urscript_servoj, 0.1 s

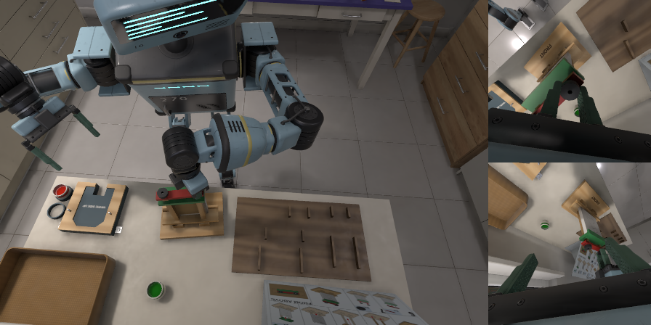R joints 115 71 -44 127 -68 90 -171, 397 -255 387, 34 44 -83, -80 60 -1, 110. L joints 126 16 -80 93 -82 102 -161, 482 27 274, 1 0 -100, 86 52 1, 27. Torso joints 394. Base. Camera 814 127 973, -51 5 -86, 8 100 1
servoj([1.9990, 1.2403, -0.7731, 2.2221, -1.1938, 1.5730, -2.9849]) # right
rq_move(0) # right
servoj([2.2020, 0.2752, -1.4031, 1.6148, -1.4272, 1.7719, -2.8054]) # left
rq_move(193) # left
set_torso([0.394])
set_base([0.000, 0.000, 0.0000])

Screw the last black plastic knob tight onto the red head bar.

servoj([1.9989, 1.2411, -0.7725, 2.2219, -1.1926, 1.5723, -2.9852]) # right
servoj([2.2089, 0.2741, -1.4153, 1.6093, -1.4208, 1.7641, -2.4918]) # left
rq_move(167) # left
set_base([0.000, 0.000, 0.0001])
